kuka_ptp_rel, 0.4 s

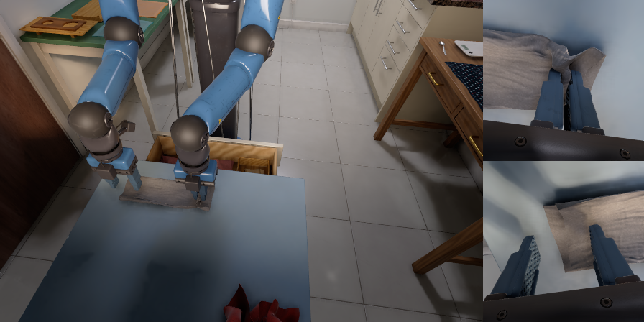R joints -9 15 76 0 -91 9, 519 -143 144, 0 1 -100, -1 100 1, 54. L joints -19 19 69 0 -88 19, 519 61 133, 0 0 -100, 0 100 0, 9. Torso joints 756. Base. Camera 892 199 727, -65 -5 -76, -11 99 3

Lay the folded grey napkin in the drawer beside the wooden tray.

R: PTP_REL {A1 -2.07, A2 0.44, A3 1.07, A4 0.08, A5 -1.42, A6 2.09}
R: GRIP(55.7)
L: PTP_REL {A1 0.00, A2 0.05, A3 -0.10, A4 0.00, A5 0.04, A6 0.00}
L: GRIP(6.7)
